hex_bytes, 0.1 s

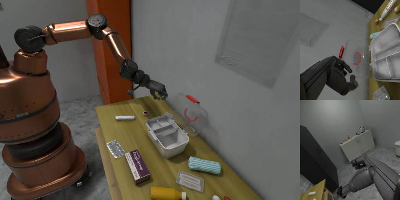R -517 229 287, 93 29 -24, -28 11 -95, 81, tips 13 -10 103, 18 89 104, 3 90 105, -11 90 102. L 72 406 646, 38 91 17, -88 30 36, 2, tips 14 -27 91, 15 -48 92, 5 -37 63, -8 -34 56. Camera 589, 2 54 84, 100 -3 0

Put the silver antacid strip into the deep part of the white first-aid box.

8008008008008008000008008008008008008008008008008008008007CE84A8677E67DA8348877FF83E82E7FF7BD833800800800800800800
